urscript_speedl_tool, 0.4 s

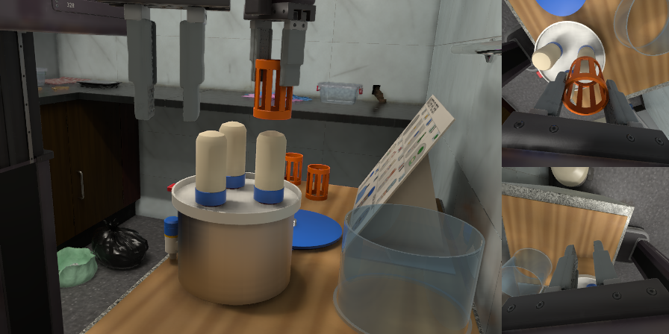R -64 47 350, 0 100 -1, -100 0 -4, 26. L 35 39 628, 0 100 1, 60 1 -80, 54. Base. Camera 375, 1 27 96, 100 -4 0

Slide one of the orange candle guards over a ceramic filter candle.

speedl(in_tool([-0.001, 0.000, -0.001, 0.00, 0.00, 0.00]), a=5) # right
rq_move(186) # right
speedl(in_tool([0.000, 0.001, 0.015, 0.00, 0.00, 0.00]), a=5) # left
rq_move(119) # left
set_base([0.000, 0.000, 0.000])
